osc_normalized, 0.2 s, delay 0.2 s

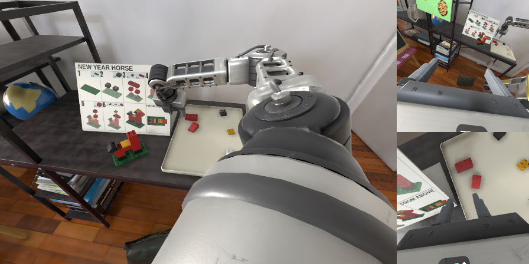R 417 -513 128, 10 -43 -90, -98 -22 0, 46. L 318 401 276, 53 -78 -34, -82 -57 4, 110. Base. Head -62 43. Camera 80 -73 523, 35 -65 -68, -88 -48 0

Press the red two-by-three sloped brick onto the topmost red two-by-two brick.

[-0.072, -0.142, -0.155, 0.016, -0.010, -0.153, 0.17, 0.000, 0.000, 0.000, 0.000, 0.000, 0.000, -1.00, 0.000, 0.000, 0.000, 0.000, 0.000]
